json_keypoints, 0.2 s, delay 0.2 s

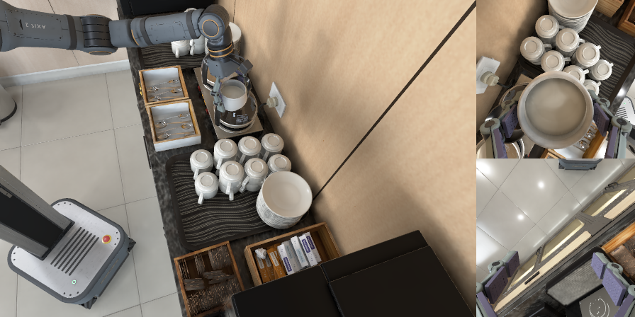R 641 -215 261, 0 0 -100, 0 100 0, 106. L 573 546 272, 36 -10 -93, -26 -97 0, 87. Camera 799 -9 943, -15 49 -86, 89 45 10
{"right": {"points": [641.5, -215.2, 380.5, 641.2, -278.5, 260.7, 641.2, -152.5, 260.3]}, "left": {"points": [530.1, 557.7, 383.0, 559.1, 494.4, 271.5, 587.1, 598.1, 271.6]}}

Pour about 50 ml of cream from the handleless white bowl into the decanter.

{"right": {"points": [641.2, -215.6, 380.6, 641.1, -278.8, 260.7, 641.1, -152.8, 260.5]}, "left": {"points": [521.5, 590.5, 377.0, 564.0, 530.8, 270.9, 588.1, 621.7, 271.1]}}
